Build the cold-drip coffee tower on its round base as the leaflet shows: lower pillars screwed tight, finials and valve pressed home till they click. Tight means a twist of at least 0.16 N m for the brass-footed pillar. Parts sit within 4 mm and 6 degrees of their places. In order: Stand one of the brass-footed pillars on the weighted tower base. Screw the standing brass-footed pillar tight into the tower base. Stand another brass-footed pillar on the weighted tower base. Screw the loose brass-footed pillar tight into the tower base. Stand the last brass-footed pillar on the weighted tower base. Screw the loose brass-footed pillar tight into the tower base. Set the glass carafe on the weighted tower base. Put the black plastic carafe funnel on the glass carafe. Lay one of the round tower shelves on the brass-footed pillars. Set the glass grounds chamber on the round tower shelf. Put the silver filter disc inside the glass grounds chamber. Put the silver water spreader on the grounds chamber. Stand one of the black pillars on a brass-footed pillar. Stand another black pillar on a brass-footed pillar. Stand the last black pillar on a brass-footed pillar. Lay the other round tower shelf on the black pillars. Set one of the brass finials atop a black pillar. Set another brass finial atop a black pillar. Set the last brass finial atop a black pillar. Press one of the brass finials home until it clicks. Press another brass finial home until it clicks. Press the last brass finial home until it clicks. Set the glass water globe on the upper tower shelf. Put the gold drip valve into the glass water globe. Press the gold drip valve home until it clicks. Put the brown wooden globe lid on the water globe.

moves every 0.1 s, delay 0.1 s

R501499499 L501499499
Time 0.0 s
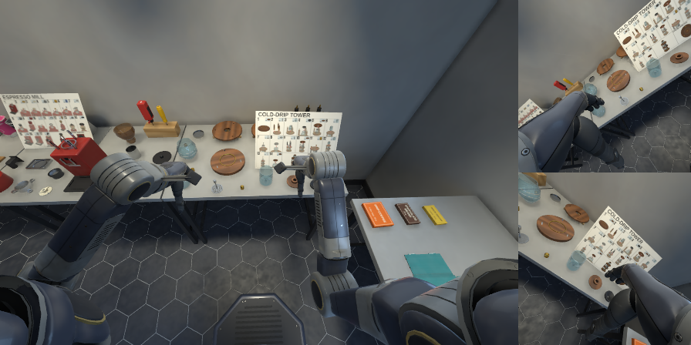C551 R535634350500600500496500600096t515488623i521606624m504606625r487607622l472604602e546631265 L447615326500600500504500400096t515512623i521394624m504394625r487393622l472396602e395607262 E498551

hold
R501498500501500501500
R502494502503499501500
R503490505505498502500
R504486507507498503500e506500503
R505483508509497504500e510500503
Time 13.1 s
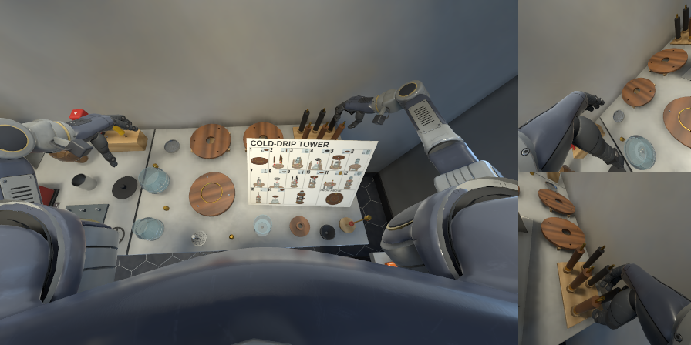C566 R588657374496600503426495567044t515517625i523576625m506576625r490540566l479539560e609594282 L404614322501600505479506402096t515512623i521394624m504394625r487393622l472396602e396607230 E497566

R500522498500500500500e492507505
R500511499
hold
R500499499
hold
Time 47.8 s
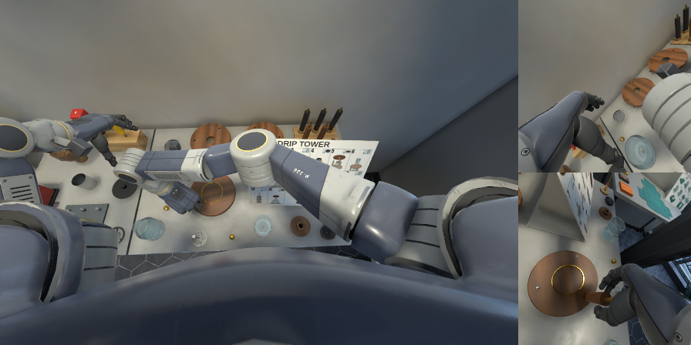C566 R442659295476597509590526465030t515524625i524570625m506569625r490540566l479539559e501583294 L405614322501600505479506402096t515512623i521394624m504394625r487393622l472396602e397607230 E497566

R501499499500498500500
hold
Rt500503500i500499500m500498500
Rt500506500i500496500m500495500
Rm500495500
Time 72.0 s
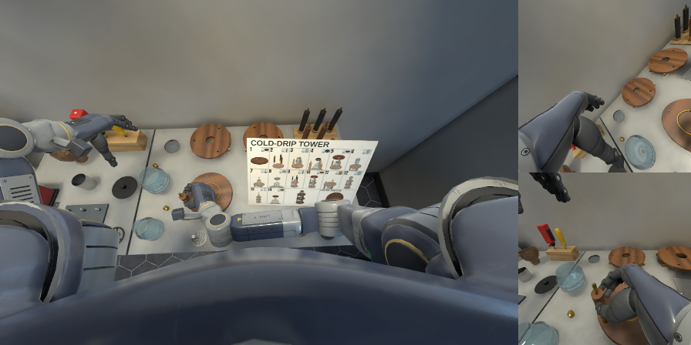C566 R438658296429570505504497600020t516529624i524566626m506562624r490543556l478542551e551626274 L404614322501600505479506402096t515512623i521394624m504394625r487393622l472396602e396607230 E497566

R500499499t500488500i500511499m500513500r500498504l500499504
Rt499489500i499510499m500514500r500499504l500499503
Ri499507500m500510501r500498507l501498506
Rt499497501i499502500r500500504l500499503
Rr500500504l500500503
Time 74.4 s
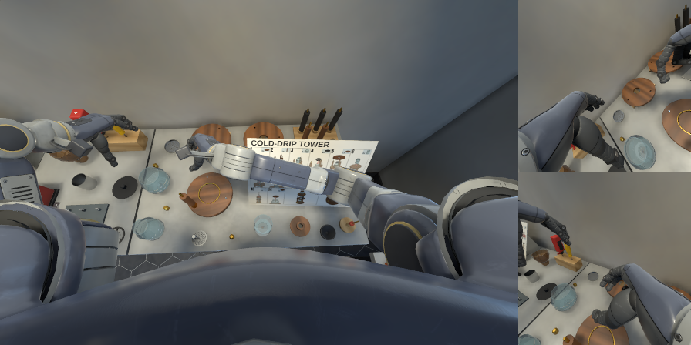C566 R453626323443581486471496596045t515517625i524576625m506577625r490540566l478539559e566612297 L405614322501600505479506402096t515512623i521394624m504394625r487393622l472396602e396607230 E497566

R540490547504479491500e535461527
R543492544505479491500e532463521
R546494541506479492500e528468514
R549495538507479493500
R551498535507478493500
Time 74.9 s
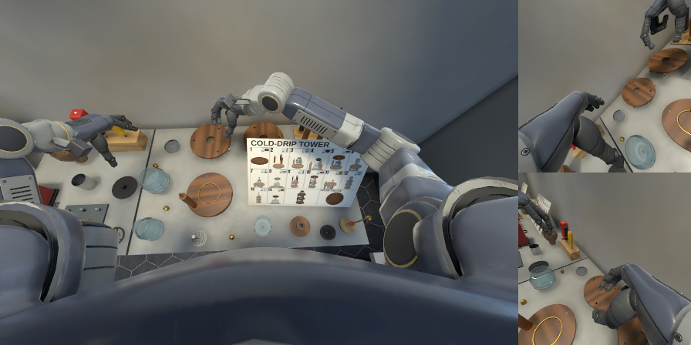C566 R477622348464590476437495577045t515517625i524576625m506577625r490540566l478539559e583594307 L404614322501600506479506402096t515512623i521394624m504394625r487393622l472396602e396607230 E497566

R553500531508478493500
R555501527509478494500
R557503523509478494500
R558506520509479495500e511491499
R559508517509479496500e511491498
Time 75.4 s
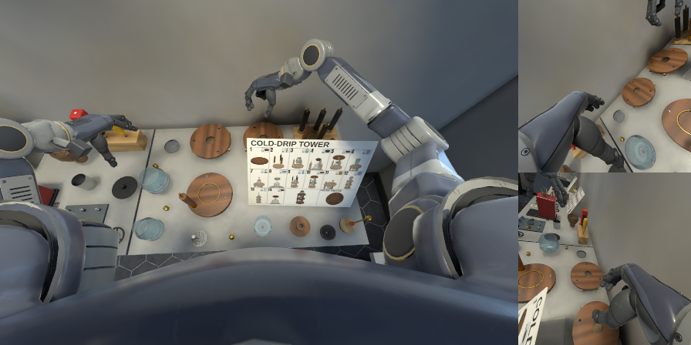C566 R507623364484597481411495545045t515517625i524576625m506577625r490540566l478539559e590588307 L404614322501600506479506402096t515512623i521394624m504394625r487393622l472396602e396607230 E497566

R560510513510479497500e511494496
R561513509510480497500e510496495
R561518506509482498500e509499494
R557521504508483499500e507500495
R547525501507485499500e503502497
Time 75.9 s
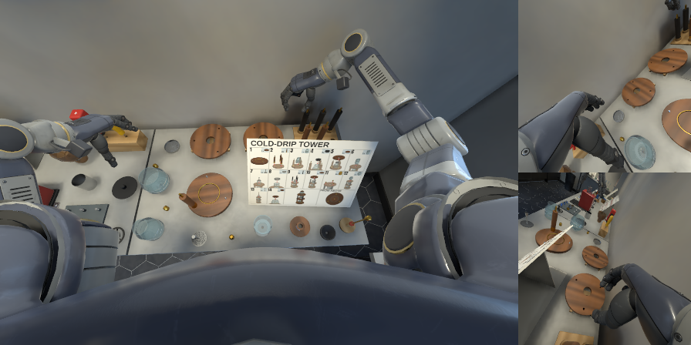C566 R540631371493600494401494510045t515517625i524576625m506577625r490540566l478539559e595587303 L404614322501600506479506402096t515512623i521394624m504394625r487393622l472396602e396607230 E497566

R535527500506489499500e500503498
R520527499503494499500
R508522499
R502512499501499499500
hold
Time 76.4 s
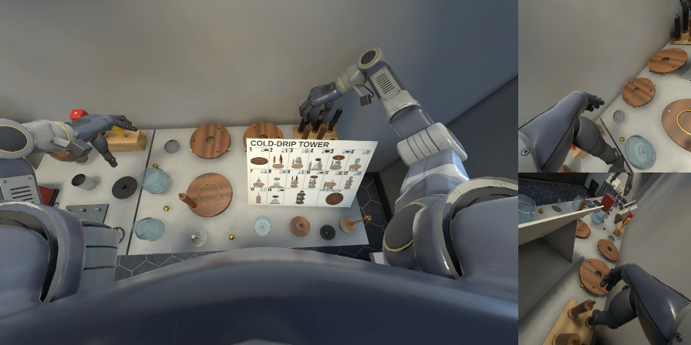C566 R553644372494600499400494496045t515517625i524576625m506577625r490540566l478539559e594590302 L404614322501600505479506402096t515512623i521394624m504394625r487393622l472396602e396607230 E497566

R500499499500500500500
hold
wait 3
R499499499
hold
hold
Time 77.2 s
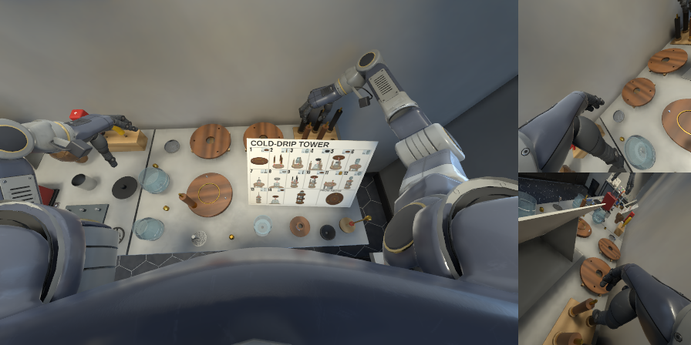C566 R553645372495600500400495495045t515517625i524576625m506577625r490540566l478539559e594590302 L404614322501600505479506402096t515512623i521394624m504394625r487393622l472396602e396607230 E497566

hold
R500502498
R500507498
R500516499
R500524499
R500532498
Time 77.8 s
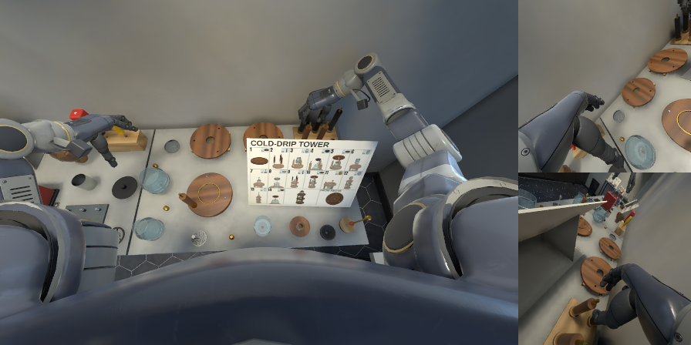C566 R553648372494600500400494495045t515517625i524576625m506577625r490540566l478539559e593591303 L404614322501600505479506402096t515512623i521394624m504394625r487393622l472396602e396607230 E497566

R500535499
R500530499
R500521499
R500510499
hold
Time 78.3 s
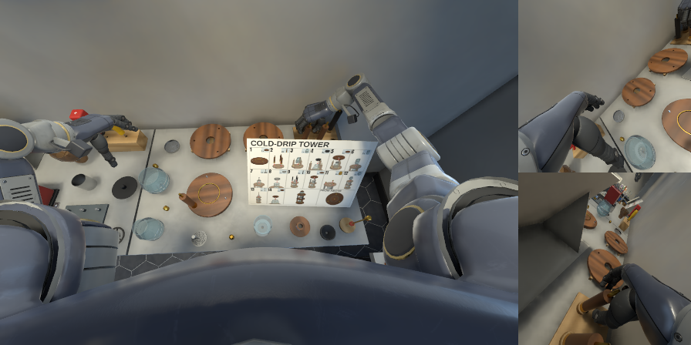C566 R553665372494600499400494495045t515517625i524576625m506577625r490540566l478539559e586595304 L404614322501600505479506402096t515512623i521394624m504394625r487393622l472396602e396607230 E497566

hold
R501499498t500505500i500495500m501496500
Rt500506500m501495500
Ri500495500
Rt500505500i500495500m500495500
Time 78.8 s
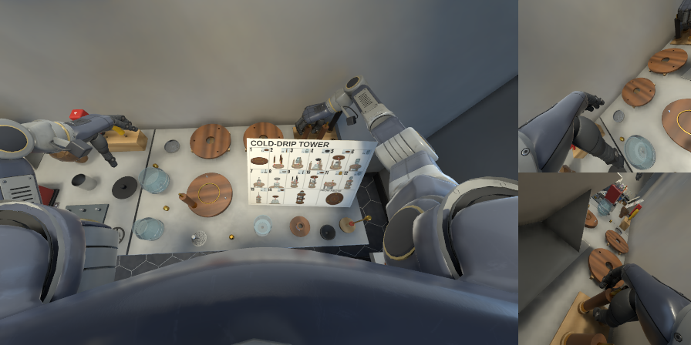C566 R553665372495600500400495495037t515521625i524572625m507573625r490540566l478539559e586595304 L404614322501600505479506402096t515512623i521394624m504394625r487393622l472396602e396607230 E497566

Rt500505500i500495500m500495500
Rt500505500i500495500m500495500
Rt500506500i500494500m500495500
Rt500506499i500495500m500495500
Rt500506500i500494500m500495500
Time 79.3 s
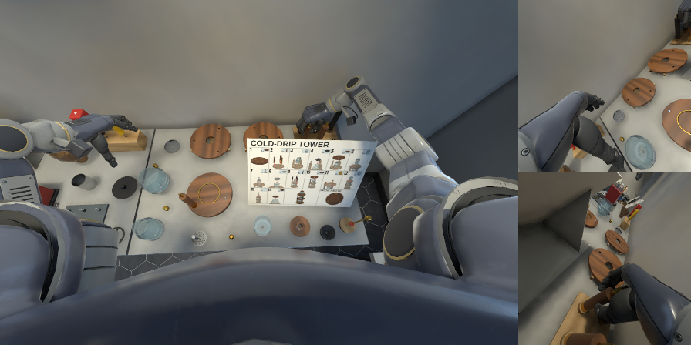C566 R553665372495600500400495495021t515529625i524564626m507565625r490540566l478539559e586595304 L404614322501600505479506402096t515512623i521394624m504394625r487393622l472396602e396607230 E497566

Rt500501500i500494500m499500500
Rt500504499i499498499m500499499
Rt501509497i499498498m500497498r500500498l501500499
Rt501513496i499497498m500495498r500500497l501500497
Rt501509497m500496499
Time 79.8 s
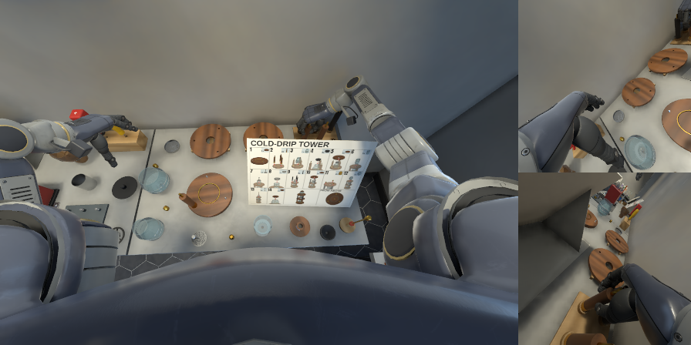C566 R553665372495600500400495495019t515530624i524562625m507565625r490540565l479539558e586595304 L404614322501600505479506402096t515512623i521394624m504394625r487393622l472396602e396607230 E497566

Rr500500497
Rm500495499r500500497l500500498
Rt501509498l500500498
Rr500500497l501501498
Rr500500497l501501498
R500498499t501510498i499495499l500501498
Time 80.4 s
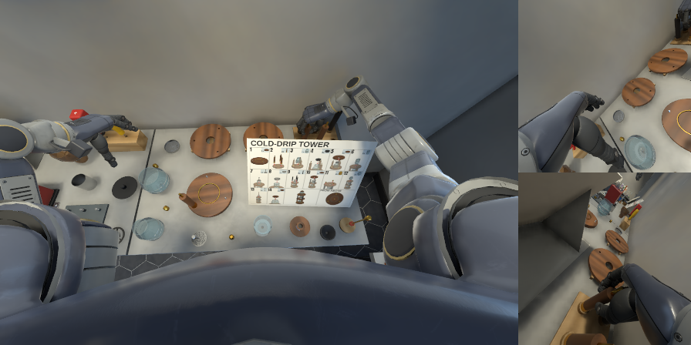C566 R553665372495600500400494495019t515530624i524562625m507564625r490540560l479540554e586595304 L404614322501600505479506402096t515512623i521394624m504394625r487393622l472396602e396607230 E497566

R500491499m499495498r500501497l500500498e505496500
R500483499l500500498e509494499
R496480500l500501498
R488481502500499500500t501511497r499501499
R474484505500497500500t501512497m500494498
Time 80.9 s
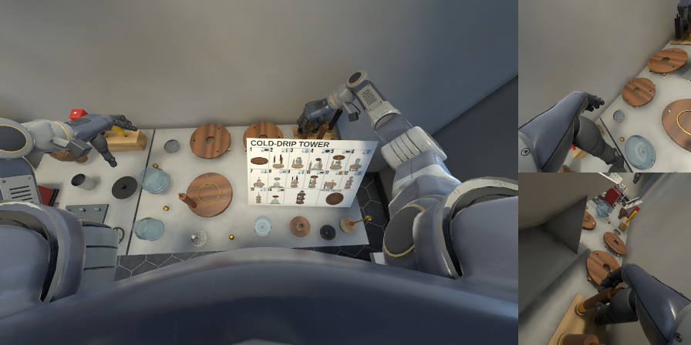C566 R552659372495600500400495495018t515530625i524562625m506564625r491541557l479541552e589593303 L404614322501600505479506402096t515512623i521394624m504394625r487393622l472396602e396607230 E497566

R460487507500495500500r499502499
R449490507500494500500i499494498
R442491506500493500500e466490520
R440491503501493500500e465490519
R440492499501493500500e463491516
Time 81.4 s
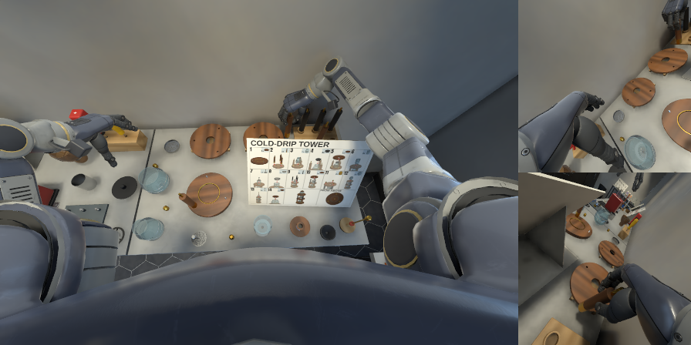C566 R526653376495600499401495485018t515530625i524562625m506564625r490543556l478542551e574589313 L404614322501600505479506402096t515512623i521394624m504394625r487393622l472396602e396607230 E497566

R440493493500493501500e463493512
R441494489500493501500
R442495485501492500500
R443496480501492500500
R445497474500492500500
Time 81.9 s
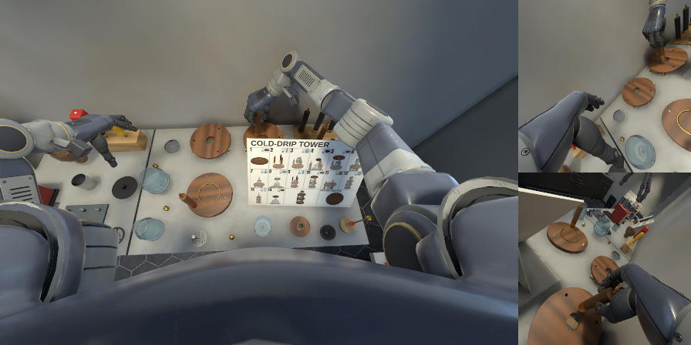C566 R493650371495600499405495470018t515530625i524562625m506564625r490543556l478542551e555587318 L404614322501600505479506402096t515512623i521394624m504394625r487393622l472396602e396607229 E497566

R448497469500492501500
R451498465500493501500e479501499
R454499462500493500500
R456499458501493500500
R459500455501493501500
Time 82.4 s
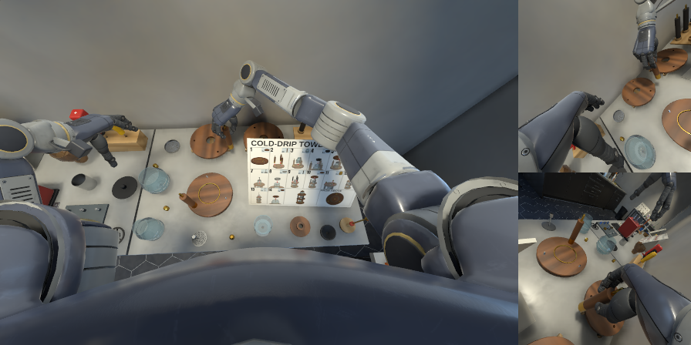C566 R468649356496600498409495459018t515530625i524562625m506564625r490543556l478542551e545587317 L405614322501600505479506402096t515512623i521394624m504394625r487393622l472396602e397607230 E497566

R464502453500493501500
R468504454500494501500
R475505461500495500500e487504495
R482507470500496500500e489502496
R490510482
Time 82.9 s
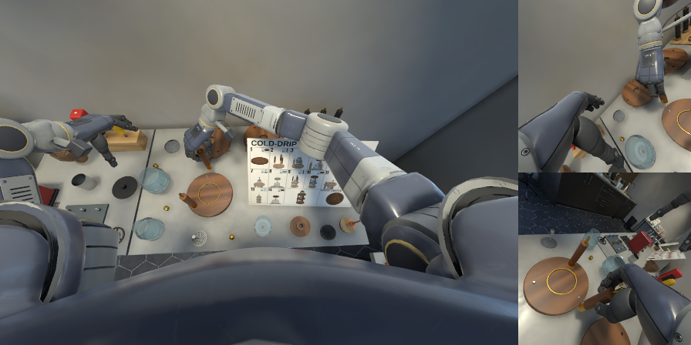C566 R449651332496600498415495448018t515530625i524562625m506564625r490543556l478542551e538592313 L405614322501600505479506402096t515512623i521394624m504394625r487393622l472396602e397607230 E497566

R497513491
R501509497
hold
hold
hold
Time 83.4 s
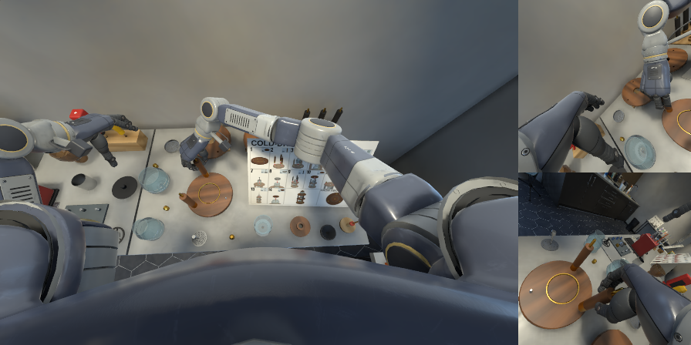C566 R446656327495600498416495446018t515530625i524562625m506564625r490543556l478542551e536594311 L405614322501600505479506402096t515512623i521394624m504394625r487393622l472396602e396607230 E497566

R501498499500499500500
R501499499
R501500498500500502500
R502502497501500502500
R503504498501500501500
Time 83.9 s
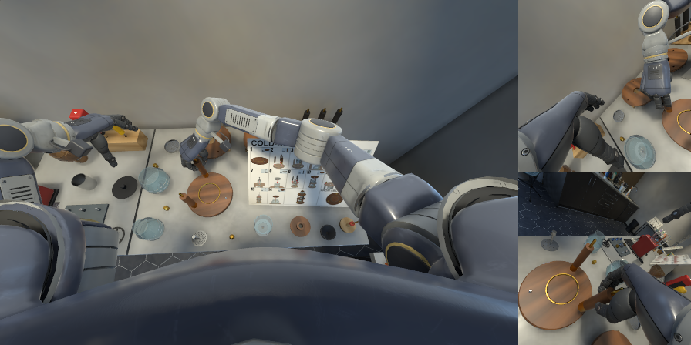C566 R446657327494600498416494446018t515530625i524562625m506564625r490543556l478542551e537594311 L405614322501600505479506402096t515512623i521394624m504394625r487393622l472396602e397607230 E497566

R502506499
R501506499
R501505499
R501506499
R501507499
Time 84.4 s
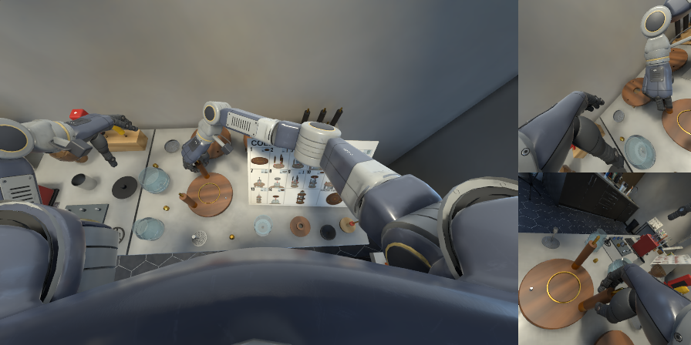C566 R446660327494600498416494446018t515530625i524562625m506564625r490543556l478542551e536595310 L405614322501600505479506402096t515512623i521394624m504394625r487393622l472396602e397607230 E497566

hold
hold
hold
R501502499500503500500
R501502499500507500500t499512497i499495499
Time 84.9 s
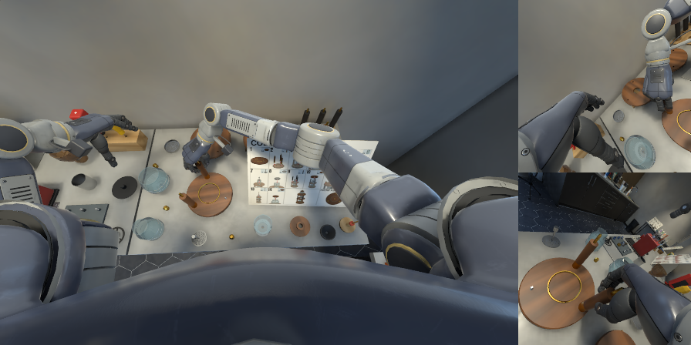C566 R446661327494600498416494446018t516530625i524561625m506563625r490543556l478542551e535596310 L404614322501600505479506402096t515512623i521394624m504394625r487393622l472396602e396607230 E497566

R501501499500511500500
R501502499500516500500e517505500
R501502499501525500500
R501502499501533500500
R501502499500536500500e522516491
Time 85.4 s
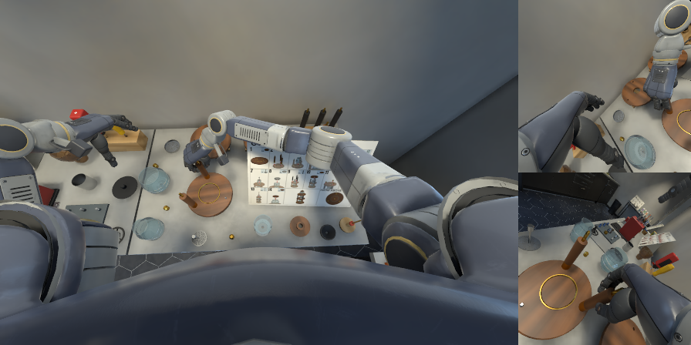C566 R446661327494600501402494483018t514530625i524561625m506563625r490543556l478542551e547600310 L404614322501600506479506402096t515512623i521394624m504394625r487393622l472396602e396607230 E497566

R501502499500535501500t502512497
R501501499500535501500
R500501499500535500500
R500501499500538500500
R500501499501540500500
